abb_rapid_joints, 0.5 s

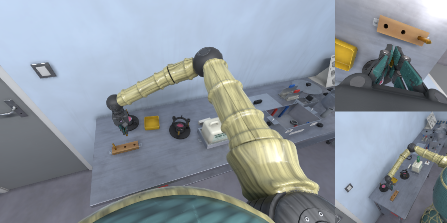R joints 96 18 60 95 -86 -62 76, 727 43 130, 0 0 -100, 4 100 0, 5. Torso joints 798. Base. Head -20 46. Camera 126 -27 848, 66 -23 -71, -34 -94 0
MoveAbsJ [96.4,18.3,60.3,94.7,-85.6,-62.1,76.2], vmax, fine, tool0;
g_MoveTo 4.8;
Set_torso [798.3];
Set_base [0.0,0.0,0.0];
Set_head [-19.6,45.6];

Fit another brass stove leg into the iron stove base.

MoveAbsJ [94.9,19.7,61.7,82.4,-81.5,-64.5,62.1], vmax, fine, tool0;
g_MoveTo 0.0;
Set_base [-0.1,0.0,0.0];
